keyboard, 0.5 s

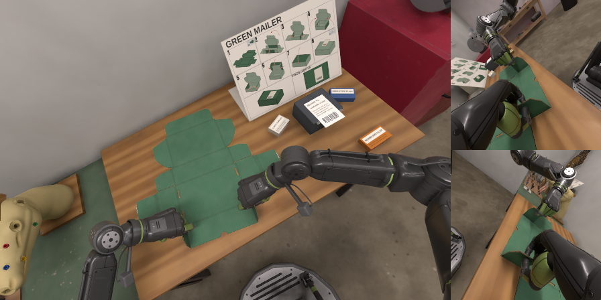R -34 682 159, -11 99 -3, -95 -11 -30, 0, tips 17 37 106, 19 51 108, 6 45 63, -10 42 56, -22 42 51. L -244 684 86, 10 99 3, -93 10 -35, 0, tips 17 -41 105, 19 -55 107, 6 -44 64, -9 -41 58, -21 -41 53. Base. Camera 729, -15 88 46, 99 17 0

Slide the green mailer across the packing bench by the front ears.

R> d37 s27 q3 ring 0 2 -1 L> d41 r1 s39 q3 middle 0 -1 -1 ring 0 -1 -1 little 0 -1 -1
